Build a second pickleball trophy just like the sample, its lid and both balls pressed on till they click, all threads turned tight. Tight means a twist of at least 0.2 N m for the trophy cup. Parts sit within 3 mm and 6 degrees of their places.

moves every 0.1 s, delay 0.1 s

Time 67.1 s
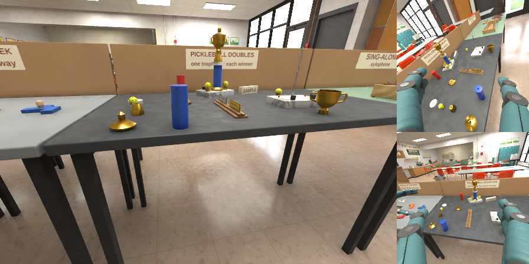C523 R559433301460522589591505540126t500425646i512574647m488574647e634474249 L472457323562537569556540428126t500575645i512426647m488426647e370464263 E513522

hold
R500497500 L500497500
R500491499e504488492 L500491499e501497502
R500484498501500500500e506479486 L499483499501500500500e501491503
R500477498e505473486 L499477499e501486503
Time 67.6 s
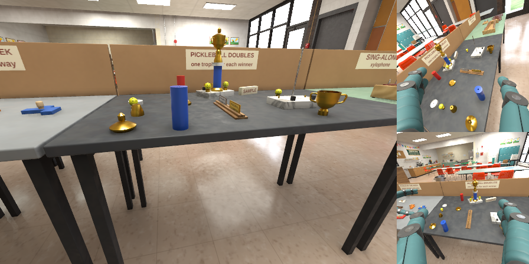C523 R559428300460521589591505540126t500425646i512574647m488574647e636469246 L472452323562536569556541428126t500575645i512426647m488426647e371463263 E513522

R499476499e503472489 L499476499e501481501
R499480499e501477491 L500480500e500481499
R500480499500500500500e501479491 L500480500501500500500e500480498
R500479499501500500500e501478490 L500478499e499478496
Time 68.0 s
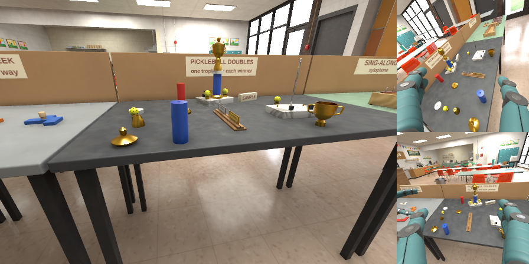C522 R556427302461521590592505539126t500425646i512574647m488574647e632466243 L469451327564535568555541427126t500575645i512426647m488426647e367463270 E513522

R500481499e500480491 L500480499e499479496
R500481499e499481491 L499481499e499479496
R500478499e499478490 L499478500e499474493
R500479499e499478489 L500479500e499473492
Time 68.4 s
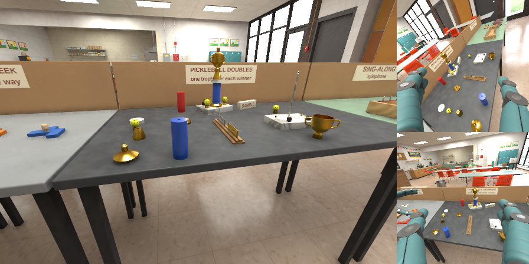C523 R550426303460521589592504540126t500425646i512574647m488574647e627465241 L463450326563535570556542428126t500575645i512426647m488426647e362460265 E513522

R500480500e498479489 L500480499e499472492
R500482501e497482489 L499482500e498472490
R501486502e497485487 L499486502e499472490
R501493503499500500500e496490486 L500493503499499500500e499478492
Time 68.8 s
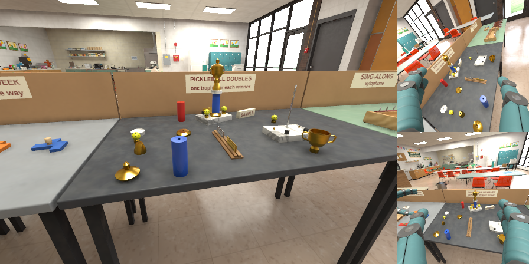C521 R555428298461521590592504539126t500425646i512574647m488574647e630468230 L468453322563535569555542428126t500575645i512426647m488426647e365459258 E513522

R501502505498500500500e497497492 L501501503498499500500e501491498
R501504504 L500504503
L500504502
hold
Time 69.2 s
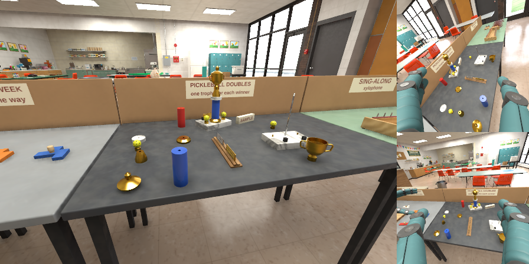C522 R555437301460522589591505540126t500425646i512574647m488574647e630475230 L467461324562537569557540428126t500575645i512426647m488426647e365464257 E513522

hold
hold
B501499501
B503496503
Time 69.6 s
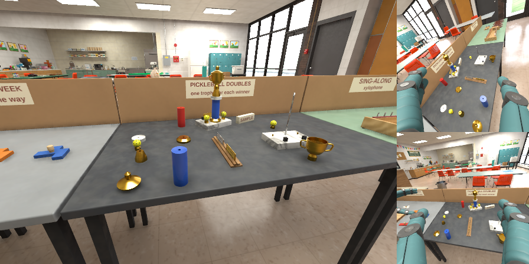C522 R554436301460522589591505540126t500425646i512574647m488574647e630474230 L467461324562536569557540428126t500575645i512426647m488426647e365464257 E513522

B507492506
B510488509
B512484511
B515481513
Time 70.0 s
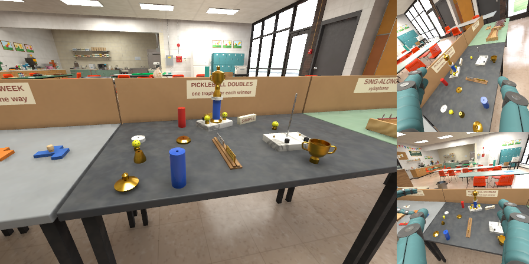C522 R558436299459522589591505541126t500425646i512574647m488574647e633475228 L471461321562536570557540429126t500575645i512426647m488426647e369464254 E513522

B518478515
B520476518
B522473520
B525470521
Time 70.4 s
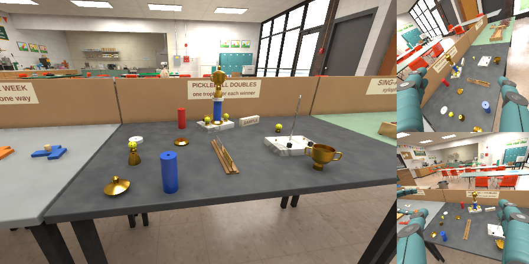C523 R557440303459522588591505541126t500425646i512574647m488574647e633478233 L469464325561536570558540429126t500575645i512426647m488426647e368467257 E513522

B526468522
R501500501 B527467524
B529466525
B530465526
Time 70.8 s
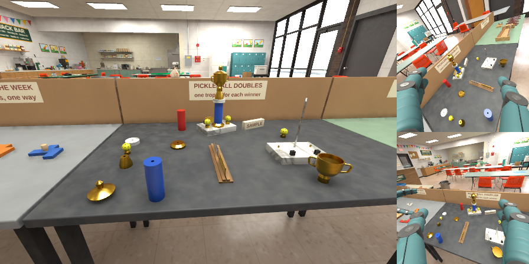C523 R554438300457522588590505543126t500425646i512574647m488574647e631476232 L467462321560536571558540430126t500575645i512426647m488426647e366466252 E513522

B531463527
B531462527
B531462527
B531463527
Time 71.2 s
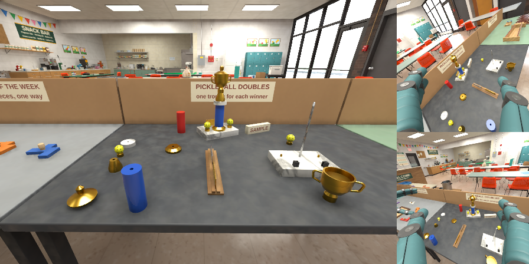C522 R556437302458522588591505542126t500425646i512574647m488574647e632475233 L469461323561536570558540429126t500575645i512426647m488426647e368464255 E513522

B531464527
B530464526
B528466525
B527467524
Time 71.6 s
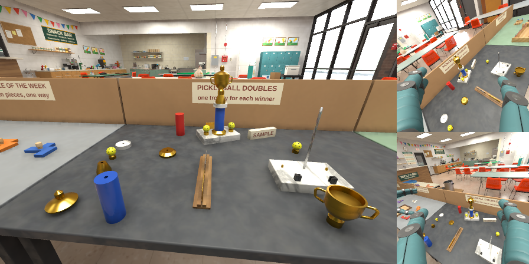C523 R557438302459522589591505541126t500425646i512574647m488574647e633476232 L470463324562536570557540428126t500575645i512426647m488426647e368466257 E513522

B525469522
B523472520
B522474519
B520477517
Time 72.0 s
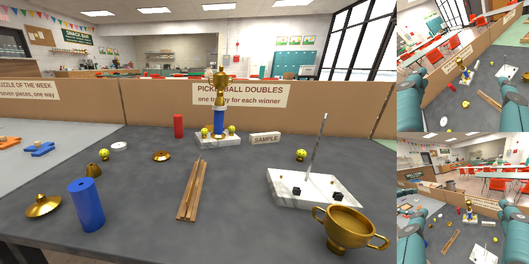C522 R555438303459522588591505541126t500425646i512574647m488574647e630476232 L468462325561536570558540429126t500575645i512426647m488426647e366465257 E513522

B517480515
B513483512
B511486510
B508489508
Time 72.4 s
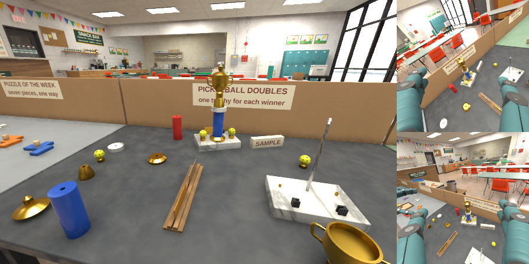C522 R555439302459522589591505540126t500425646i512574647m488574647e630477232 L468463325562536570557541428126t500575645i512426647m488426647e366466258 E513522

B506493505
hold
hold
hold
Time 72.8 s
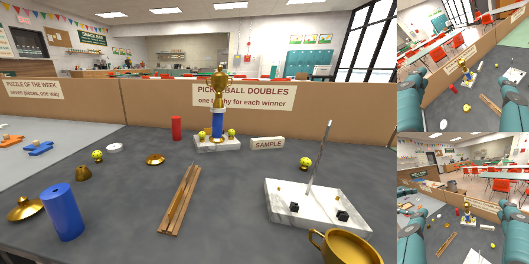C522 R553439300460522589592505540126t500425646i512574647m488574647e629477229 L467463324562536569556540428126t500575645i512426647m488426647e364467258 E513522

hold
hold
hold
hold
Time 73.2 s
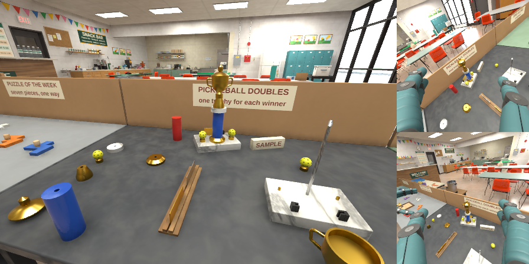C522 R554438302459522589591505541126t500425646i512574647m488574647e629476231 L467462324562536570557540428126t500575645i512426647m488426647e365465258 E513522

hold
E498502
E491510
E484517
E485516
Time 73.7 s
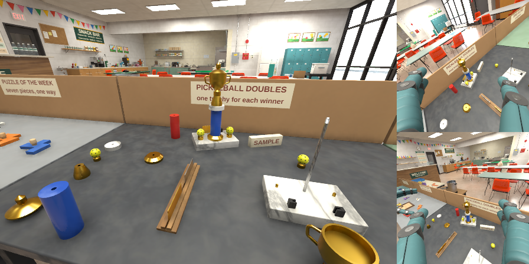C523 R553439301459522589591505541126t500425646i512574647m488574647e629477231 L466463323562536570557540429126t500575645i512426647m488426647e365466256 E510525

hold
hold
hold
hold
hold
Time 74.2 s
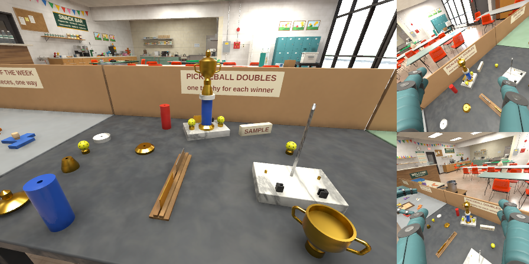C526 R549437304455522586589505545126t500425646i512574647m488574647e629476238 L461462322558536573561540432126t500575645i512426647m488426647e363465249 E509526

hold
L499508503t500497500i500503500m500503500
L498517506499500499500t500489500i500511500m500511500
L496529510498499498500t500488500i500512500m500512500
L494539513497499498500t500489500i500511500m500511500
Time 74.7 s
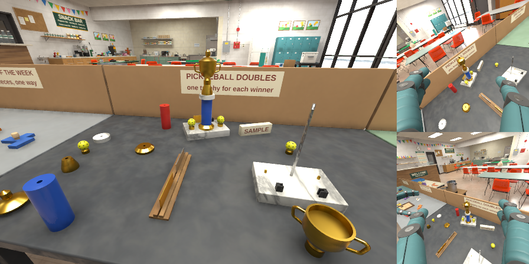C526 R549437304455522586589505546126t500425646i512574647m488574647e629476238 L460469324558537573562539431114t500566646i512435647m488435647e363471249 E509526

L493544515497499498500t500492500i500511500m500511500
L493547516497499498500t500494500i500511500m500511500
L493547516497499497500t500495500i500511500m500511500
L493547517497498497500t500494500i500511500m500511500
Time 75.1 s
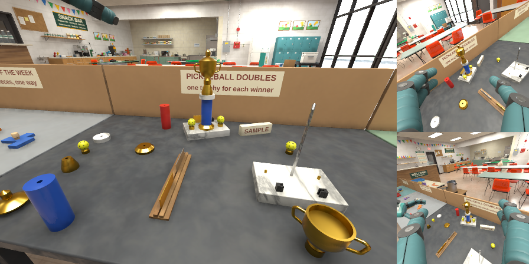C526 R549437304455522586589505546126t500425646i512574647m488574647e629476238 L457489331558538572564533431093t500558646i512448647m488448647e363485247 E509526

L493548517497498498500t500493500i500509500m500509500
L493548516497499498500t500492500i500504500m500504500
L493547516497499498500t500492500i500504500m500504500
L492547516497498498500t500501500i500501500m500501500
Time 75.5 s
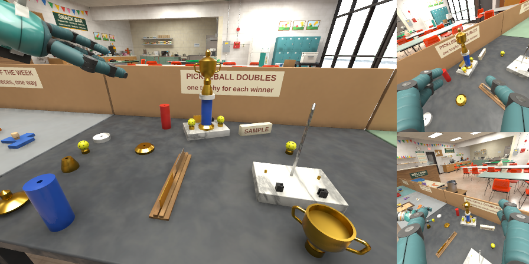C526 R549437304455522586589505546126t500425646i512574647m488574647e629475238 L454511338558539571566527430077t500549646i512455647m488455647e366497246 E509526

L492547516497498497500t500495500i500508500m500508500
L493547517497499497500t500499500i500501500m500501500
L493547517497499498500t500495500
L492547517497498498500t500495499i500502499m500502499
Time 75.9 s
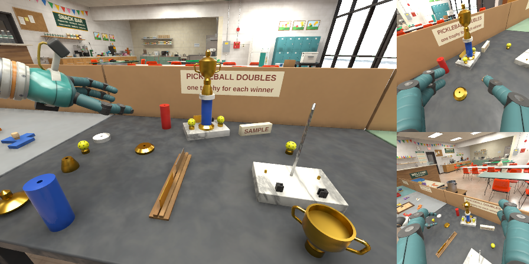C526 R549437304455522586589505545126t500425646i512574647m488574647e629475238 L452532345559540570568522430071t500547646i512458647m488458647e370505246 E509526

L492548516497498498500t500485499i500511499m500511499
L492546516497499498500t500498500i500501500m500501500
L493543515497499497500t500502500i500496500m500496500
L494538514497498498500
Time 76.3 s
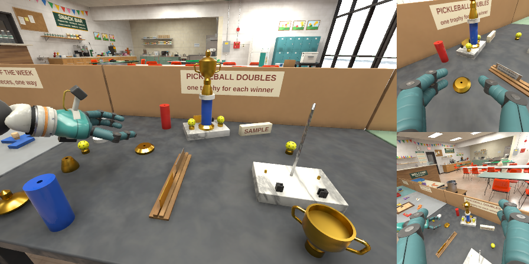C526 R549437304455522586589505545126t500425646i512574647m488574647e629475238 L449552352559541569570516431062t500541646i512462647m488462647e373507252 E509526

L496528510498499499500
L496518506499499499500i500498500m500498500
L495509504
hold
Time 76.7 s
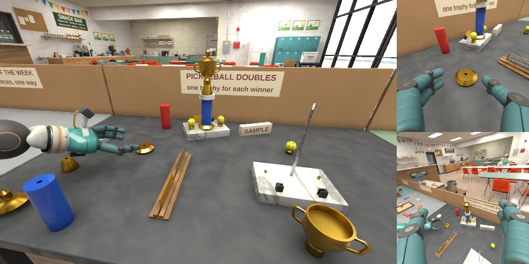C526 R549437304455522586589505545126t500425646i512574647m488574647e629475238 L447561355559541569572513431069t500544646i512457646m488457646e375501260 E509526

L499500501
hold
L500500500
hold
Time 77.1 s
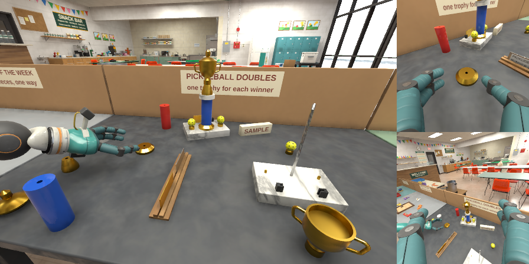C526 R549437304455522586589505546126t500425646i512574647m488574647e629476238 L447561355559542569572513431069t500544645i512457646m488457646e375500261 E509526

hold
L504504502
L508508504
L512511507
L514513510
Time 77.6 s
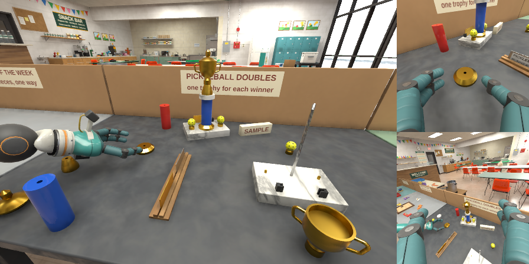C526 R549437304455522586589505546126t500425646i512574647m488574647e629476238 L450565357559542569571513431069t500544645i512457646m488457646e378504262 E509526

L514514511
L511513511
L508510510
L505507507
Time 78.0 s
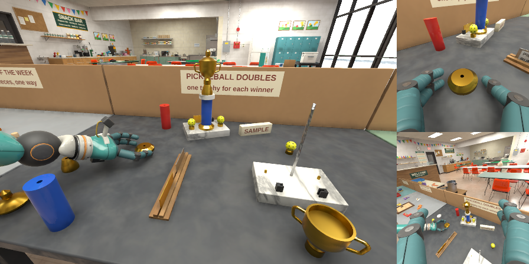C526 R549437304455522586589505545126t500425646i512574647m488574647e629475238 L456570362559541569571513431069t500544645i512457646m488457646e384506268 E509526

L502504503
L500504501499500501500
hold
L499504500t500501500
